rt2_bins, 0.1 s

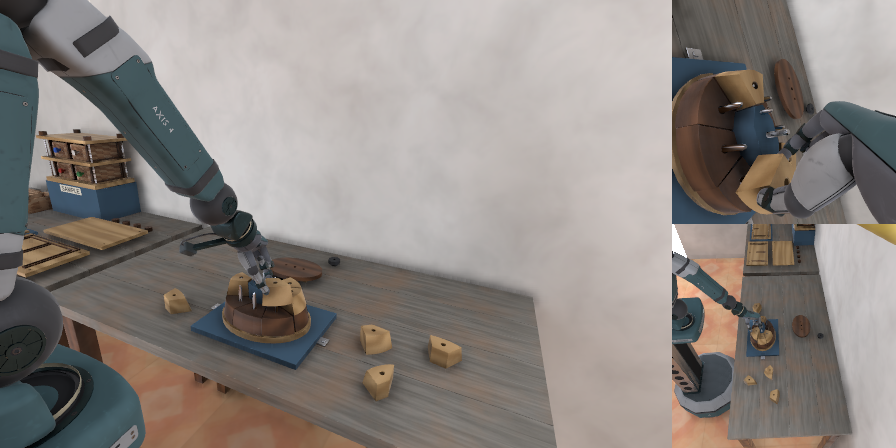R 474 -65 140, 7 -36 -93, 94 33 -6, 23, tips 14 20 125, 15 70 125, 7 45 63. Base. Camera -93 -431 514, 88 33 -34, 36 -93 3

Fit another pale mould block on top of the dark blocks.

0 128 128 126 128 128 128 235 128 128 128 128 128 128 128 128 128 128 128 128
